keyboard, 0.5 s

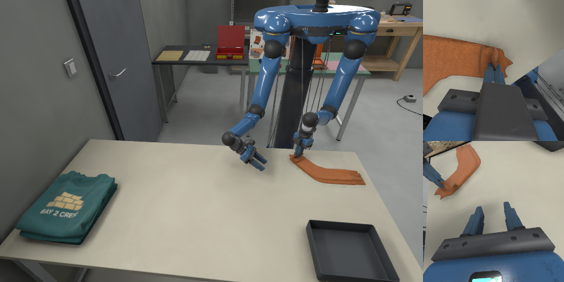R 244 851 873, 78 53 -33, -39 0 -92, 45. L 460 872 976, -9 99 -5, -49 0 87, 4. Base. Camera 907, -2 62 79, 100 3 0

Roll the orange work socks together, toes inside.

L> d3 r9 s5 i3 j5 x1
